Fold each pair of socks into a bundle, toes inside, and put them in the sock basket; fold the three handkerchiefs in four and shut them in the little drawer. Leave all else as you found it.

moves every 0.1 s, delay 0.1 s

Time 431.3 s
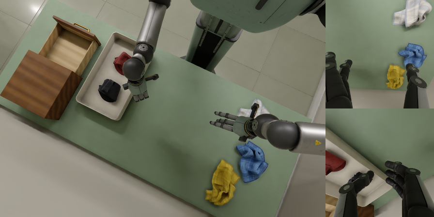C582 R472712296494599488539491408027t500477645i523521647m500521647r477521647e500672388 L579695252500600500589500454126t500574646i523400631m500426647r477400632e642589237

L507501499t500493499m500508499
L511502498500501500500t500491499i500499499m500509499
L514503498500502500500t500490499m500510499
L516505497500502500500t500491500m500510500
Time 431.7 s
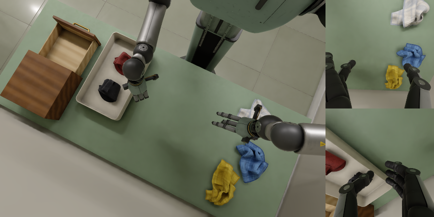C582 R472712296494599488539491408027t500477645i523521647m500521647r477521647e500672388 L583696251500600500588500453113t500566645i523398629m500436647r477398629e646590239

L517506496t500492500m500510500
L517506496499502500500t500493500m500511500
L517506496t500494500m500511500
L516507496500502500500t500494500m500512500
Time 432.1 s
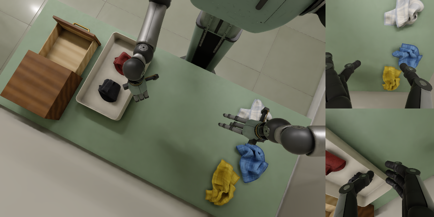C582 R473712296494599488539491408027t500477645i523521647m500521647r477521647e501672388 L590699249500600500587500450091t500557645i523398629m500449646r477397629e654591243

L516507496500502500500t500493499m500512500
L516507496t500492499m500512500
L515508496500502500500t500491500m500511500
L515509496t500491500m500511500
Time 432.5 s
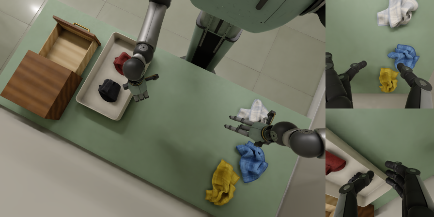C582 R473712296493599488539491408027t500477645i523521647m500521647r477521647e501672388 L598702246499600500585501448069t500550645i523398629m500463646r477397629e660592248

L514508496500502500500t500491500m500512500
L514508496499502500500t500491500m500511500
L514509496t500490500m500505500
L513510496500501500500t500489500m500504500
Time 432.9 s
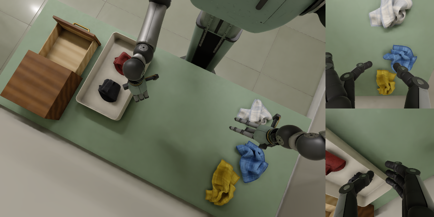C582 R473712296493599488539491408027t500477645i523521647m500521647r477521647e501672388 L604707244499600500584500446046t500540645i523398629m500476647r477397629e665593252

L513510496500502499500t500488500
L512509495500502500500t500488500
L512509495500502500500t500498499m500504499r500500501
L512510496499502500500t500491497i500504503m500517494r500503503
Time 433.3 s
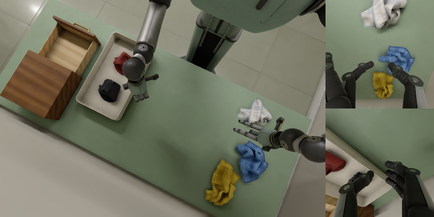C582 R473712296493599488539491408027t500477645i523521647m500521647r477521647e501672388 L610711241500600501582501443032t500528645i523398629m500478646r477397629e667594254

L511510496t500498500i500499500m500500501r500500501
L511511495500501500500t500497501m500495502
L512512495500502500500t500499500i500499499m500497501
L512512494t500498501i500499500m500496501
